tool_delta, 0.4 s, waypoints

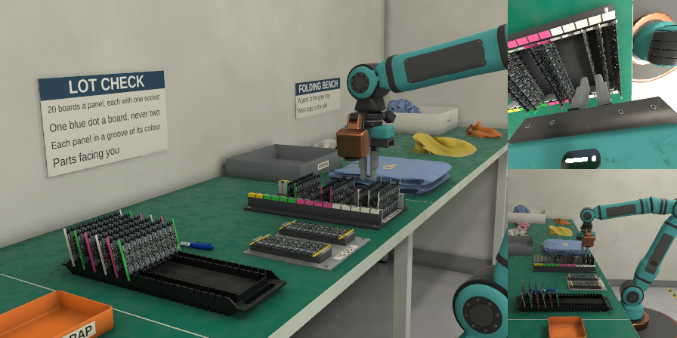R 268 303 1357, 0 100 0, 84 0 -54, 14. Camera 407, -1 20 98, 100 3 0

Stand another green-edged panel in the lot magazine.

R343438470491500500500
